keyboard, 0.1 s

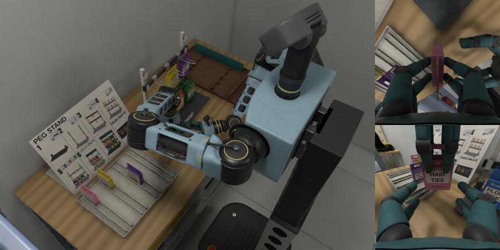R -10 1113 845, -96 20 -19, -20 0 98, 75, tips 19 -46 131, 19 46 131, -19 46 131, -19 -46 131. L -70 1072 833, 0 100 -1, 98 1 20, 17, tips 19 17 131, 19 -17 131, -19 -16 131, -19 17 131. Base. Camera 2015, 0 77 63, 100 0 0

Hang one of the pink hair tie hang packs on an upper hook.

R> a1 thumb 0 -2 0 middle 0 2 0 ring 0 -2 0 L> x15
